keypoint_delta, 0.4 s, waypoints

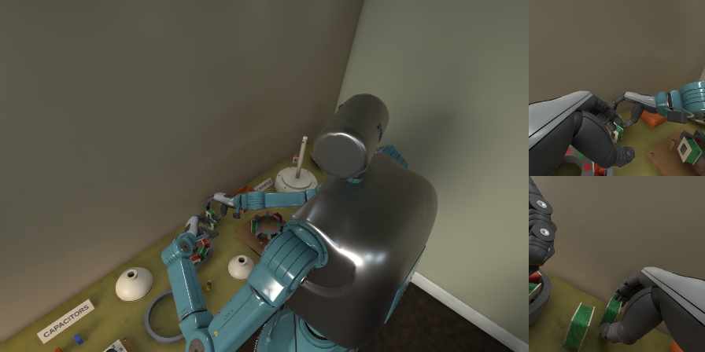R -145 942 831, -50 86 -9, -69 -34 64, 40, tips 14 19 124, 21 75 125, 4 74 125. L -121 868 695, 62 63 46, 53 9 -84, 40, tips 15 -19 124, 21 -74 126, 4 -74 126. Base. Camera 1733, 5 65 75, 100 -8 0

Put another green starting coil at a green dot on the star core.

R500500500492496507508503493t501506500i500493500m500493500 L494501497496497516478500514t500500500i500499499m500500500 B500500500
